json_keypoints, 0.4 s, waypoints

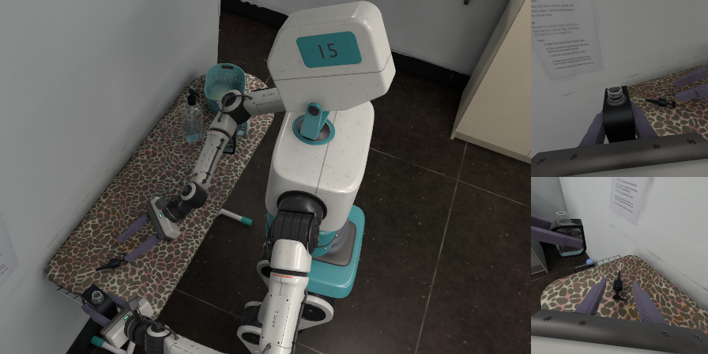R 515 172 778, 62 54 -58, 66 -75 0, 60. L 519 365 801, 85 -34 -41, -37 -93 0, 45. Base. Camera 48 920 2207, 8 -62 -78, -96 -25 10
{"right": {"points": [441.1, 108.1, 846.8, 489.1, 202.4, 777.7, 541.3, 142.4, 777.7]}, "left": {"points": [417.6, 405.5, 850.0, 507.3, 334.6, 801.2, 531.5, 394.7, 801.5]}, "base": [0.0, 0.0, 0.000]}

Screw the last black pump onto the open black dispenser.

{"right": {"points": [444.4, 110.8, 840.8, 492.4, 205.1, 771.7, 544.6, 145.1, 771.7]}, "left": {"points": [417.6, 405.5, 851.0, 509.1, 339.3, 802.2, 529.6, 390.1, 802.5]}}
